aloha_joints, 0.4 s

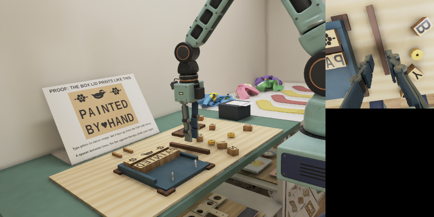R joints 11 25 19 118 -12 39 10, 449 36 73, 0 1 -100, 9 -100 -1, 28. Torso joints 295. Base. Camera -134 728 379, 70 -68 -22, -71 -70 -8
[0.200, 0.429, 0.332, 2.061, -0.208, 0.679, 0.176, 0.20, 0.295, 0.000, 0.000, 0.000]

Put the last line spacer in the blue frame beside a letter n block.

[0.207, 0.467, 0.337, 2.060, -0.243, 0.652, 0.206, 0.20, 0.295, 0.000, 0.000, 0.000]
